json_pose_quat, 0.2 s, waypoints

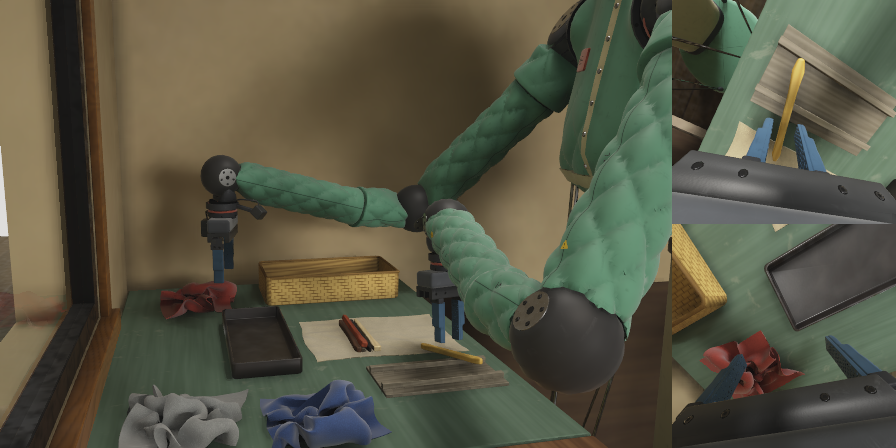R 854 -198 112, 0 0 -100, 0 100 0, 110. L 397 28 52, -3 14 -99, 86 51 4, 31. Base. Camera 600 1159 467, 1 -98 -18, -100 -1 1
{"right": {"position": [0.854, -0.198, 0.112], "rotation": [0.001, 0.000, -1.000, 0.001], "gripper": 0.110}, "left": {"position": [0.397, 0.028, 0.052], "rotation": [0.048, -0.494, -0.866, -0.051], "gripper": 0.031}, "base": [0.000, 0.000, 0.000]}

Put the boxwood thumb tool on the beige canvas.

{"left": {"position": [0.398, 0.029, 0.043], "rotation": [0.056, -0.499, -0.864, -0.047]}}
